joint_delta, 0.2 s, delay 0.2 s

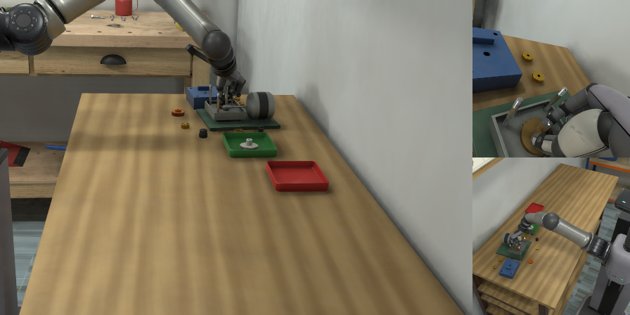R joints 146 47 -90 89 89 -66 -92, 168 -634 53, 21 21 -96, 70 -71 0, 2, tips 12 28 104, 13 49 106, 5 37 57, -8 34 51. Torso joints 713. Base. Camera -1640 -605 549, 94 -4 -34, -2 -100 4

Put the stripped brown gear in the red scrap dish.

R506470474502484477529498t501510497i502489496m500500498r500501498 B500500500
